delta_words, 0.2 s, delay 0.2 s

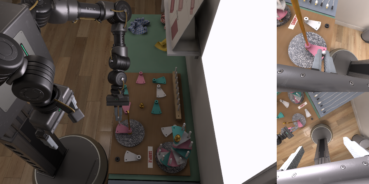R -210 565 279, 0 100 0, -29 0 -96, 110. L -108 1027 547, 1 74 -67, -100 0 -1, 8. Base. Camera 1140, -1 82 57, 100 1 0

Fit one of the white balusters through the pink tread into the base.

R right 0 L down 9 close 8 B500500500
